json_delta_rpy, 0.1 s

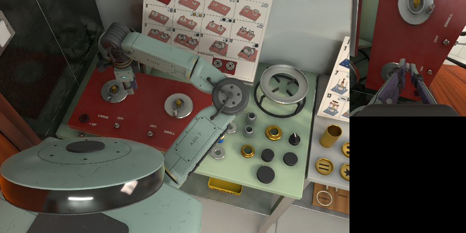R 572 226 922, -1 -1 -100, -89 -46 1, 9. Base. Camera 32 -237 1918, 43 24 -87, 41 -91 -5

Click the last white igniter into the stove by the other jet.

{"arm": {"position": {"x": -5.9, "y": 20.9, "z": -1.6}, "rotation": {"roll": -0.2, "pitch": 0.1, "yaw": 1.5}, "grip": 0.00}}
